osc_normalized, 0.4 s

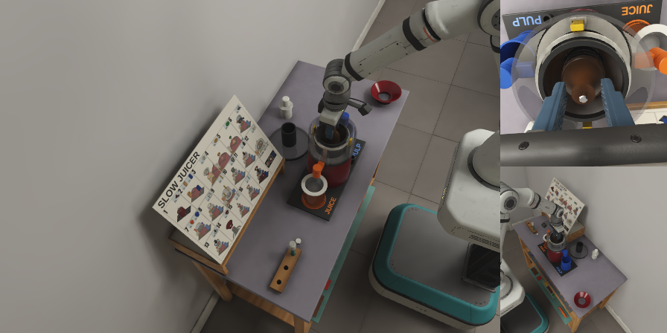R 532 88 258, 0 0 -100, 4 100 0, 36. Camera 349 774 1177, 33 -43 -84, -89 -45 -12

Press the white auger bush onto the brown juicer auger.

[-0.001, 0.009, 0.190, -0.001, 0.003, -0.014, 0.35]
